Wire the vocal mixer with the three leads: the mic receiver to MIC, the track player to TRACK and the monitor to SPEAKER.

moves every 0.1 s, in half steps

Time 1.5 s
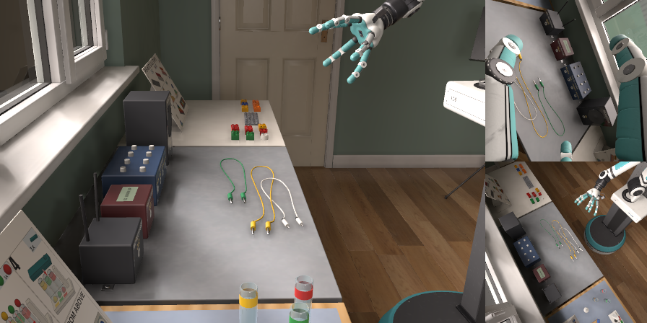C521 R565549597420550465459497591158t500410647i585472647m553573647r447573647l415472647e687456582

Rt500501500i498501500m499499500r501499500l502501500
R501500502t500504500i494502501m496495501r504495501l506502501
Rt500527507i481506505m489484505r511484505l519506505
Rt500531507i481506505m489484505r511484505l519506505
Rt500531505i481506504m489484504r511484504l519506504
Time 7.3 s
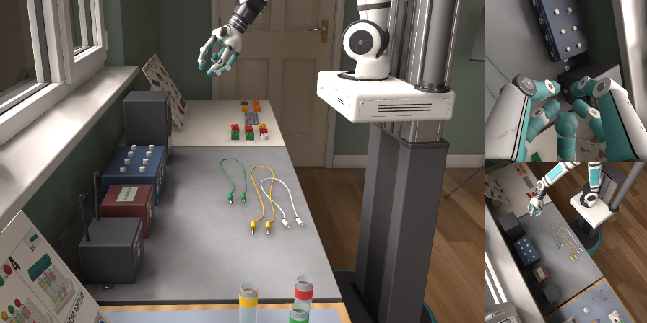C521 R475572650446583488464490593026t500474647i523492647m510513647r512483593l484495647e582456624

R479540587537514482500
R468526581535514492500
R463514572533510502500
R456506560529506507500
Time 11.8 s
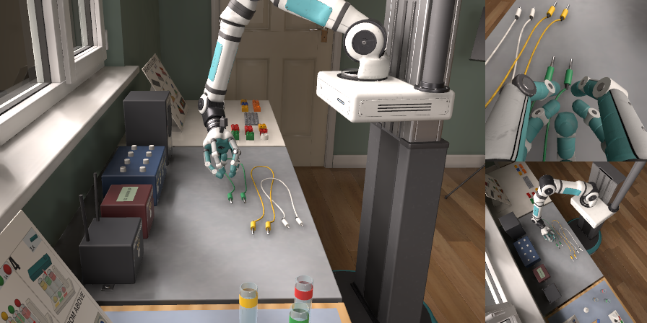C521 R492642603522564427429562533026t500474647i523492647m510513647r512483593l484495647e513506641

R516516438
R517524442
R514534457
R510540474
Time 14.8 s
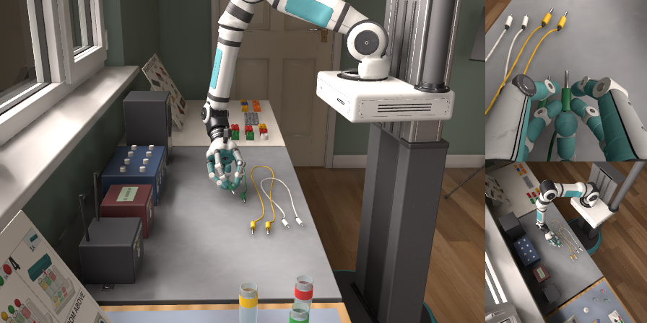C521 R495644591521565427429562534024t500474647i523492647m509509645r512483593l488496645e511507633

hold
hold
hold
R499490511500514500500
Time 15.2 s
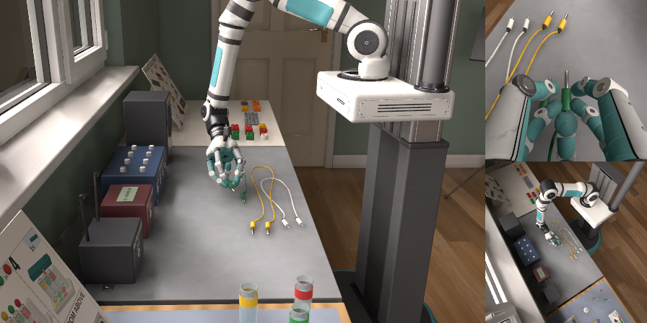C521 R494644591521565426430562535024t500474647i523492647m509509645r512483593l488496645e511506633

R497480525500530500500
R496478545500542500500
R491482562500550500500
R487484573500552500500
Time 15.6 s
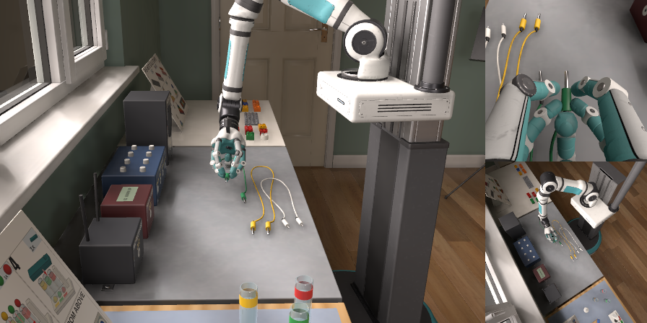C521 R492640602496565424445562556024t500474647i523492647m509509645r512483593l488496645e516501641

R484488578500550500500
R481492581501550502500
R480494583503550500500
R480496583502550499500
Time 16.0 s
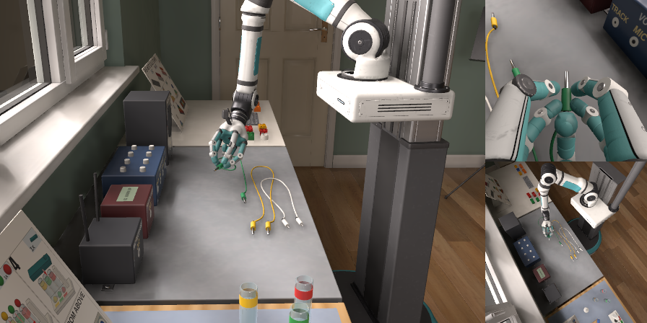C521 R487638620468565431469562572024t500474647i523492647m509509645r512483593l488496645e523497653

R478496583500550500500
R476498584500548500500
R474500586501548502500
R472502585503548500500
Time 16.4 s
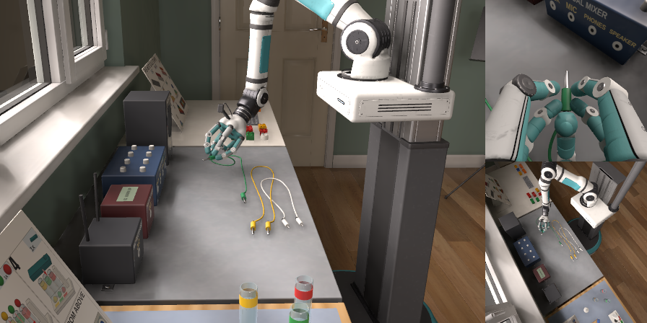C521 R481638636448565444493562578024t500474647i523492647m509509645r512483593l488496645e528497662

R472502585502550499500
R468502583502550499500
R465504583501548502500
R459506583501548502500
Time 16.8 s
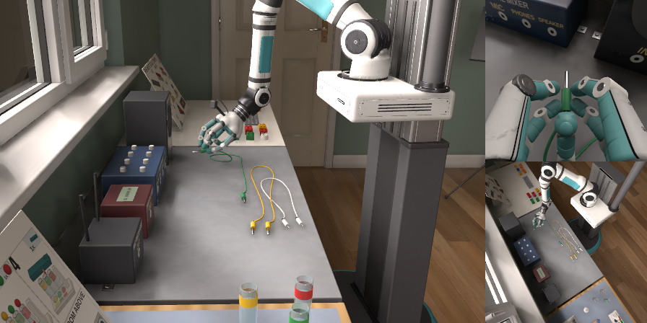C521 R474639655432566466522562576024t500474647i523492647m509509645r512483593l488496646e530498666

R455510581502548499500
R452512571502546499500
R447514562503540500500
R445516543503528500500
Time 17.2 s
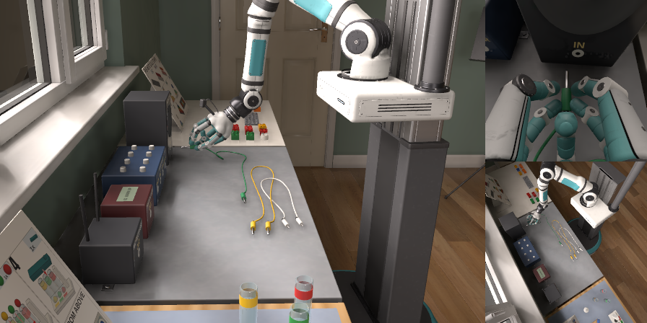C521 R462642674425566492547561563024t500474647i523492647m509509645r512483593l488496646e528501666

R448516525500514500500
R468510511500506500500
hold
hold
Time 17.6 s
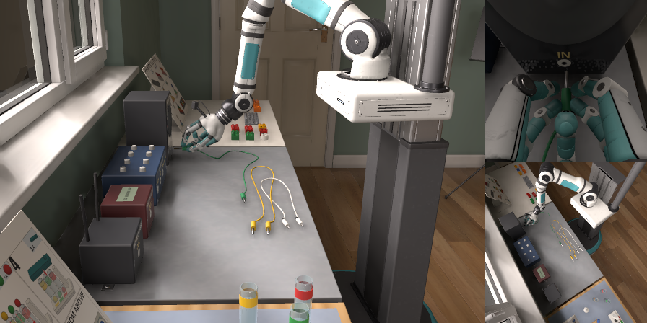C521 R456645676425566495550561561024t500474647i523492647m509508645r512483593l488496646e525505664

hold
hold
hold
R496496495501500502500
R491494492
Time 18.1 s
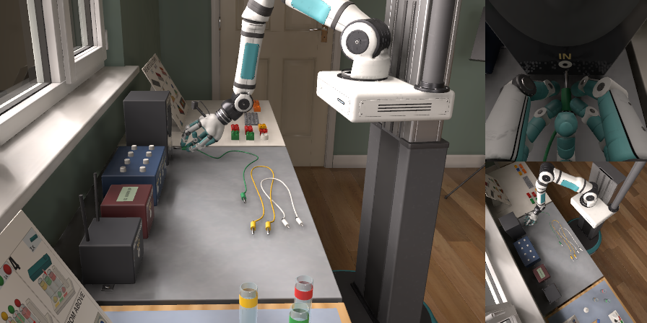C521 R455644676425566496550561561024t500474647i523492647m509508645r512483593l488496646e524505664

R489494493501500502500
R490496498
R489498499
R489498499
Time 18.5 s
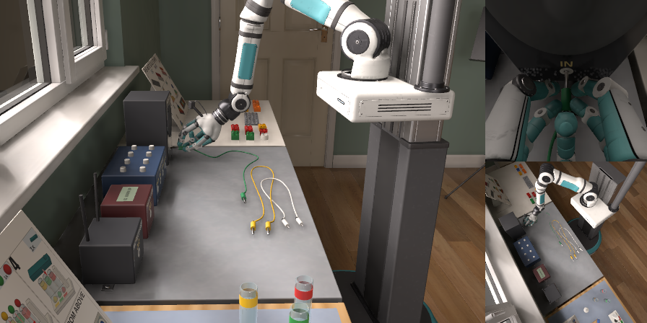C521 R452644675425566496550561562024t500474647i523492647m509508645r512483593l488496646e523505663

R487498497
R487498497
R486496499
R487496500
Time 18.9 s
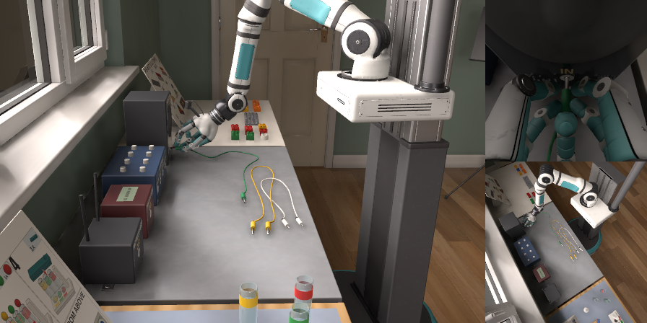C521 R450644675425566496550561562024t500474647i523492647m508509645r512483593l487497646e523505662

R486496499
R486496499
R490496498
hold
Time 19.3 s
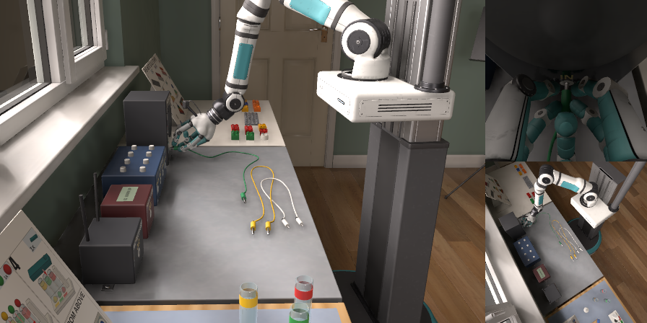C521 R448644675425566496550561562024t500474647i523492647m508510645r512483593l486498646e522506661

R500498500
R503498500
R503498500
hold
R502498499
hold
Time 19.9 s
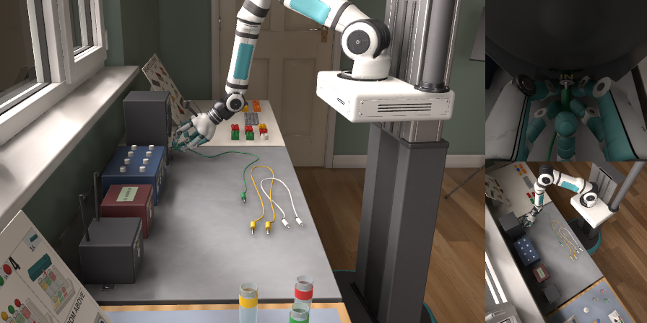C521 R448644675425566496550561562024t500474647i523492647m508510645r512483593l487497646e522506661

Rm503504500l497499500
Rm505507500l496499500
Rl494498500
Rm504506500l496499500
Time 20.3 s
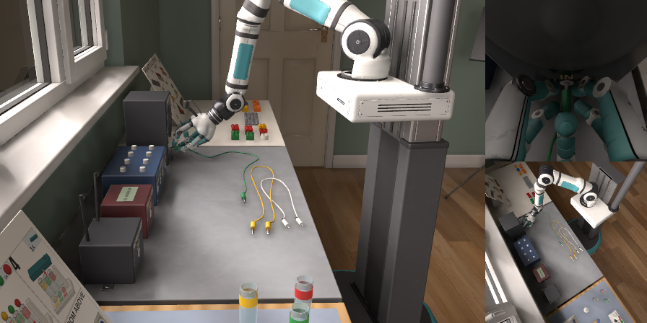C521 R448644675425566496550561562028t500474647i523492647m512515645r512483593l483496646e522506661

Rm500500501l500499501
Rm498498501l502500501
Rm497497501l503500501
Rl502500500
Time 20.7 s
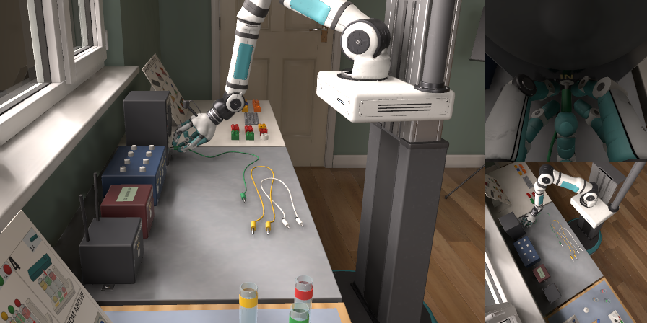C521 R448644675425566496550561562028t500474647i523492647m512515646r512483593l483496647e522506661

hold
Rm499499500
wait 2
R510498500
R518498500500502500500
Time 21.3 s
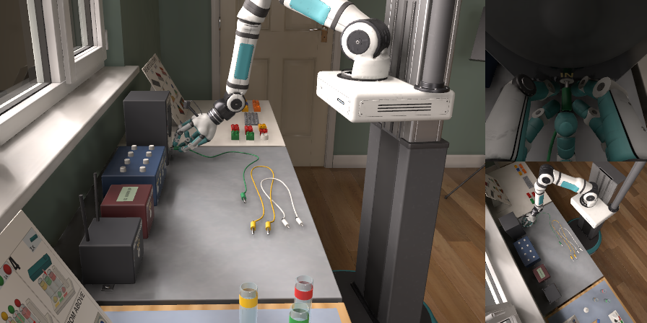C521 R449644675425566496550561562026t500474647i523492647m510513646r512483593l484495647e522505661

R518500500
R516502500
R508502501
hold
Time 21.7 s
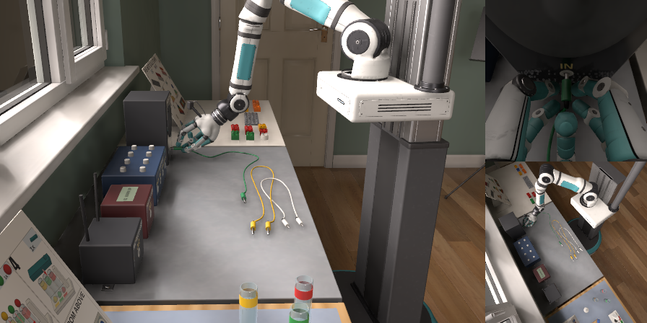C521 R452644675425566497550561561026t500474647i523492647m510513646r512483593l484495647e523505662

hold
R503498500
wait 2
R502498499m495494499l508502499
hold
Rm495493499l509502498
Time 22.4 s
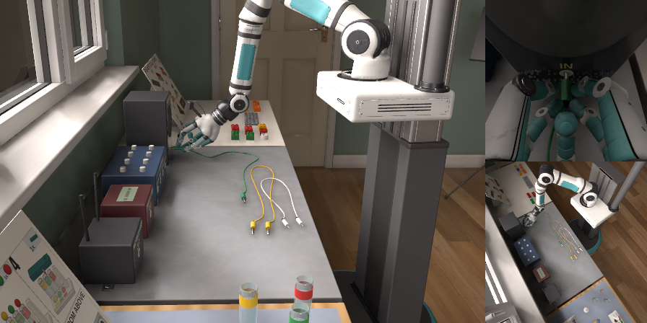C521 R452644675425566497550561561023t500474647i523492647m507510646r512483593l489497646e523505662

Rm495494498l507502498
Rm494492496l511503495
Rm492491495l512504494
Rm491490494l513505493
Rm490489492l514506491
Rm488488489l515507489
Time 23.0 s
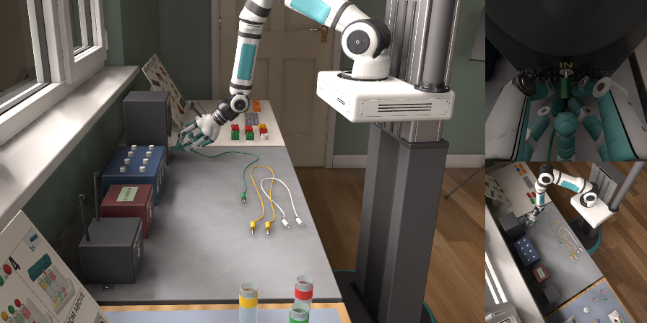C521 R452644675425566497550561561021t500474647i523492647m506507647r512483593l491496647e523505662

Rm487488489
hold
hold
R496498498
R493498498
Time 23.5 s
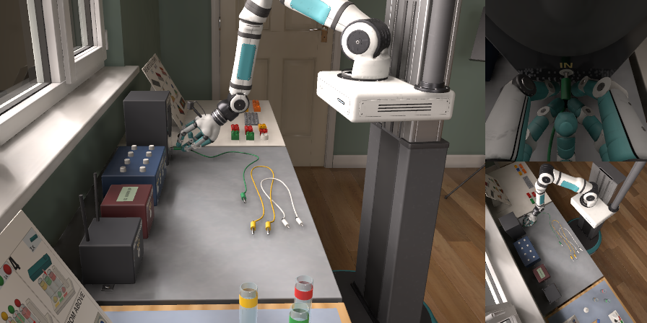C521 R452645675425566497551561561021t500474647i523492647m505507647r512483593l491497646e523505662

R492496499m496496496l506503497
R489496499m495493494l510505494
R486496499m494490492l514505491
R483496498m492485489l516504490
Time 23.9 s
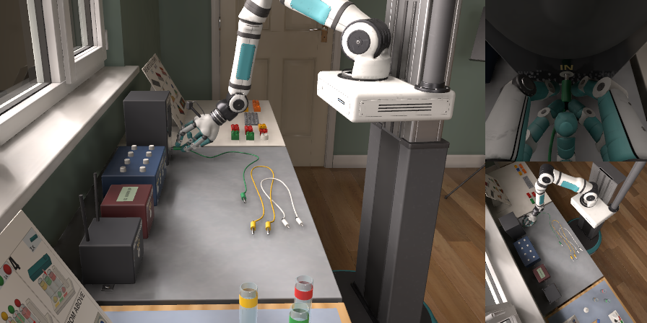C521 R451644675425566497551561561022t500474647i523492647m505509646r512483593l491499646e523505662

R479496499m493485490l516503490
R476496499m494485491l517501490
R476496499
R479496499
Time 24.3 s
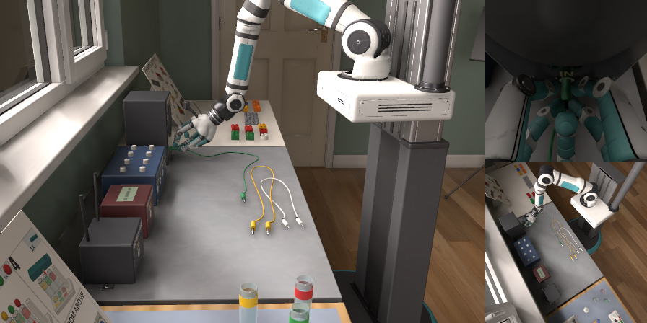C521 R449645675425566497551561561022t500474647i523492647m506508646r512483593l492497646e522506661

hold
hold
R496498501
R506498501
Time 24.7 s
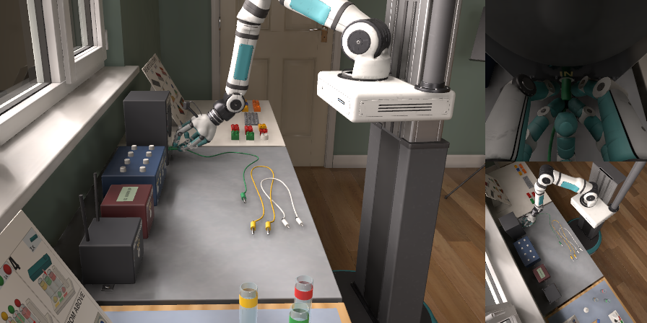C521 R449645675425566497551561561022t500474647i523492647m507506646r512483593l492496646e522506661

R506498501
hold
R502496499
hold
Rm505507501l492498501
hold
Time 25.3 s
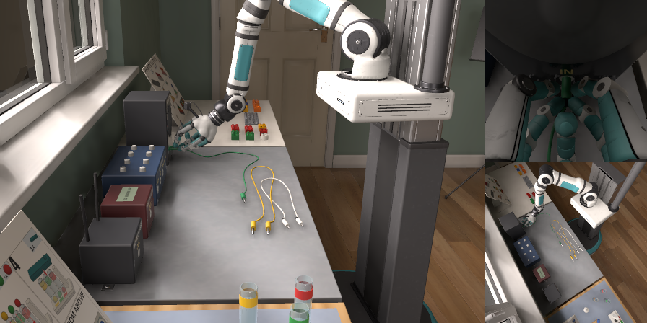C521 R449645675425566497550561561022t500474647i523492647m508505646r512483593l494494646e522506662

hold
Rm505507500l492498500
Rm500503500l496500500
Rm498501500l498502500
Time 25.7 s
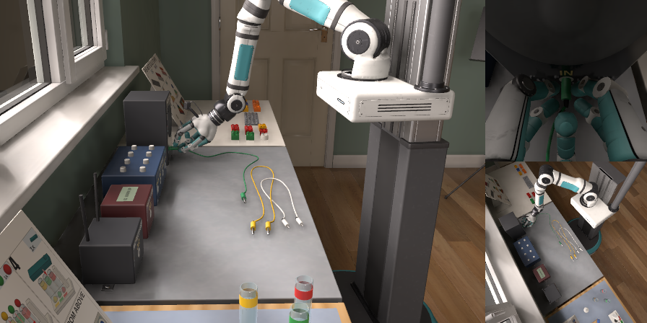C521 R449645675425566497550561561028t500474647i523492647m513513646r512483593l484492646e522506662

Rl501502501
Rm498499500
Rm498500500l501501500
hold
hold
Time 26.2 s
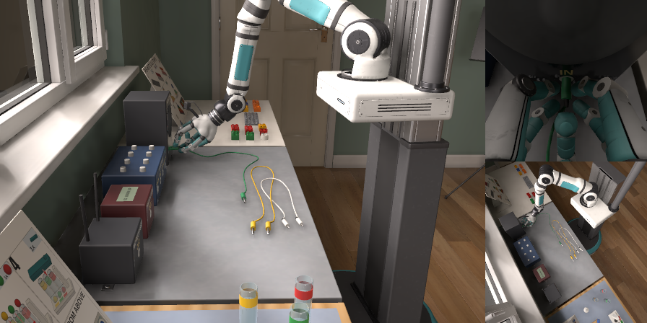C521 R449645675425566497550561561026t500474647i523492647m510513646r512483593l485495646e522506662

R525482487500496500500
R552468473500488500500
R565466457500474500500
R567474443500460500500
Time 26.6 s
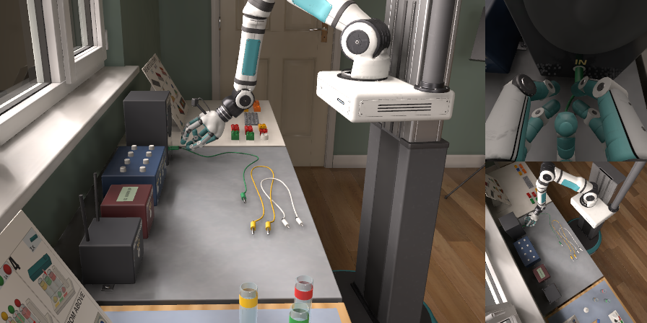C521 R456641671425566492546561564026t500474647i523492647m509514646r512483593l485495646e526500662

R564482432500450500500
R561486432500448500500
R559490431498448501500
R558492429497446500500
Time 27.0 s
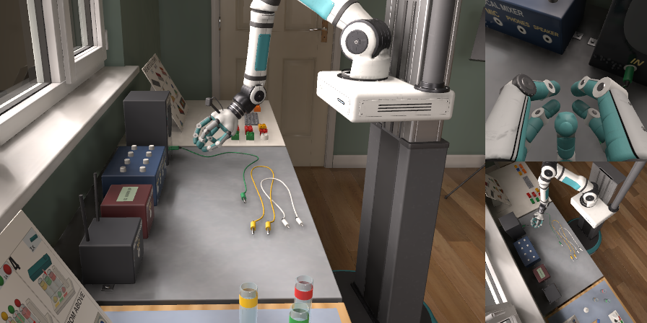C521 R469637656432566467522560577026t500474647i523492647m509514646r512483593l485495646e530496664

R555494429499446498500
R554498427499446498500
R553500426500446500500
R550500428498446501500
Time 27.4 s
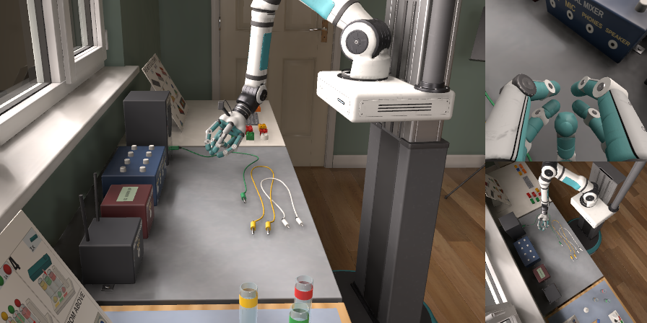C521 R483637638453566442487560579026t500474647i523492647m509514646r512483593l485495646e530496663

R548500429497446500500
R547502428499446498500
R547506428500446500500
R544508430500446500500
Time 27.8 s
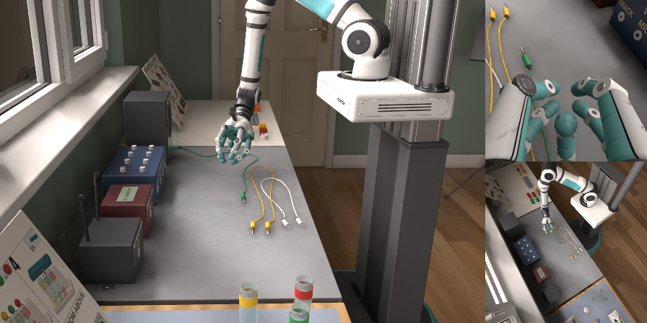C521 R494637622479566428458561567026t500474647i523492647m509514646r512483593l485495646e525497657

R539508437499448498500
R534510444499452498500
R527514457500462500500
R519516469500474500500
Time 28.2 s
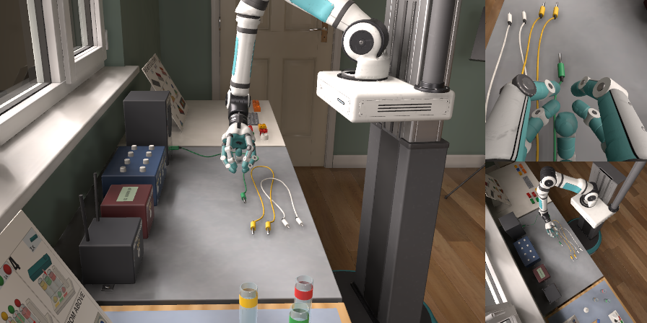C521 R501640610505566425438561549026t500474647i523492647m509514646r512483593l485495646e519500649

R510510484500486500500
R505502496
hold
hold
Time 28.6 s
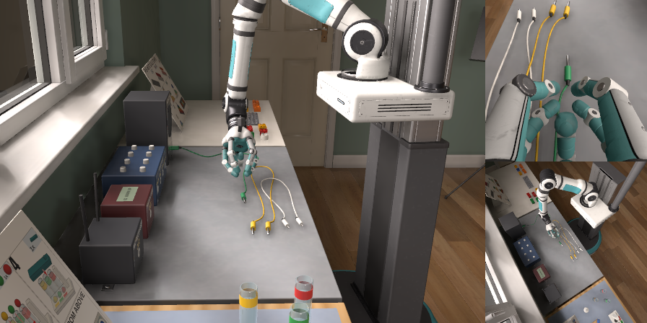C521 R503641608510566425435561545026t500474647i523492647m509514646r512483593l485495646e518501647

R503500475
R505504449
R507514440
R508522444497500500500
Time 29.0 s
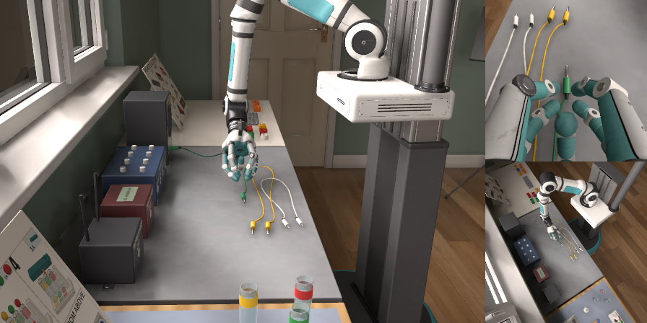C521 R503642601510566425435561545026t500474647i523492647m509514646r512483593l485495646e515502641

R507532458
R504538476
R502534490
R502526496
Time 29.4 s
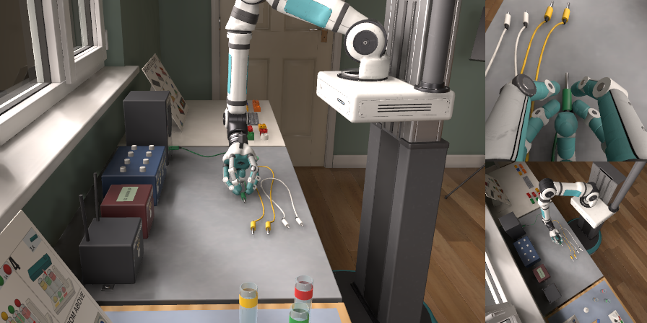C521 R504651593510565425435562544026t500474647i523492647m509514646r512483593l485495646e511509638

R503514500
hold
Rm499503502l498502502
Rm498504502l496504502
